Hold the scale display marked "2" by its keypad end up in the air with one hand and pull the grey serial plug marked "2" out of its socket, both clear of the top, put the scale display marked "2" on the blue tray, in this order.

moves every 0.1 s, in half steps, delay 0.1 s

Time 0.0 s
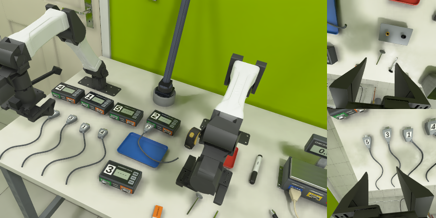C540 R411661422502600501592499461075 L547665365500600501592501461075

hold
L492498506499508502500
L477494515498518506500
L462490531495532509500
L448484551493546512500
L438474566490554512500
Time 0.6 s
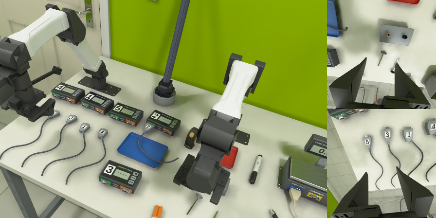C540 R411661422502600501592499461075 L544666367499600502589502455075

L436470575489558514500
L439470577489558514500
L445478579491558514500
L453482583491558514500
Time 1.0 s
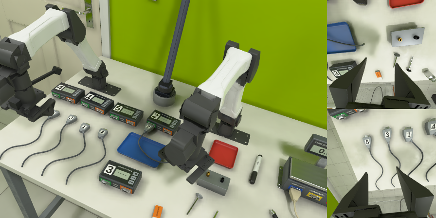C540 R411661422502600501592499461075 L534662380494600499572504430075

L457484584491558514500
L463486583491558514500
L466486583491558514500
L471490582491558514500
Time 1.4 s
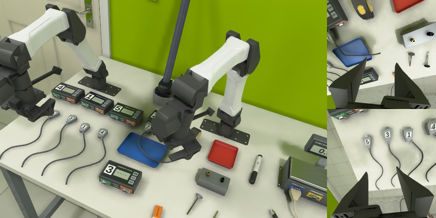C540 R411661422502600501592499461075 L529661392490599499553504415075

L480494584494558513500
L486496584494556513500
L487498582493556515500
L488500581493556515500
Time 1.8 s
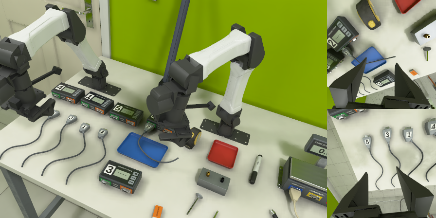C540 R411661422502600501592499461075 L526660405486599500528504404075

L489504579493556515500
L490510575494556516500
L491518570494556516500
L490522569494556516500
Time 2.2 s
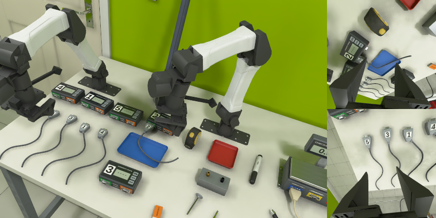C540 R411661422502600501592499461075 L526661417481598502501502400075

L487526570493556518500
L483530571493556518500
L483534574493556518500
L487536567494548513500
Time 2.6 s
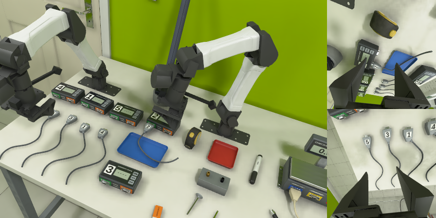C540 R411661422502600501592499461075 L525665430476597506471498404075

L491536555495540509500
L495528537496528505500
hold
hold
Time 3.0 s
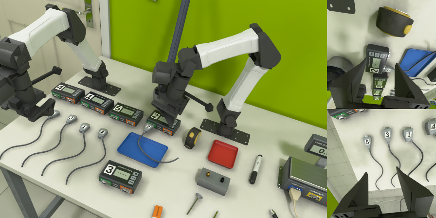C540 R411661422502600501592499461075 L525670437476597509456497410075

hold
L494504501499502504500
L491512514504498508500
L487520525508492512500
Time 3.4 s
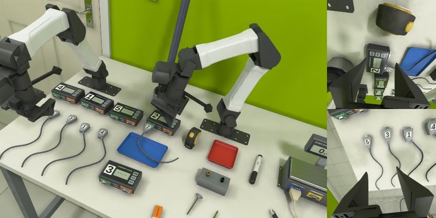C540 R411661422502600501592499461075 L525670437475596509455496411075

L487524531510492510500
L489522530510492510500
L492520522508496506500
L499522514506498502500
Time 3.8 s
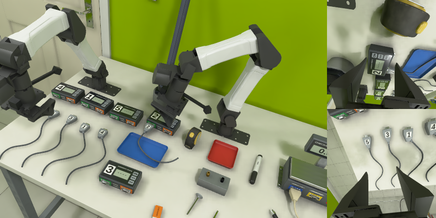C540 R411661422502600501592499461075 L524674440473596510457498410075

L502518510
hold
L501510508
hold
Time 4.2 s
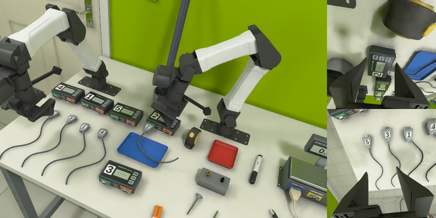C540 R411661422502600501592499461075 L524676441473595511458499409075

L499508507
L499514504
L499522504503498500500
L499528504
L500532503
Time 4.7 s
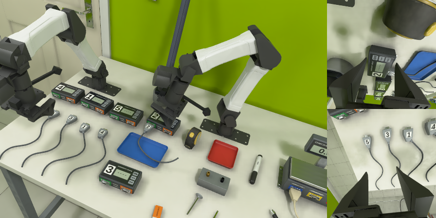C540 R411661422502600501592499461075 L524677441472595511458499409075

L500530503
L497528503
L499524504501500498500
L502520504
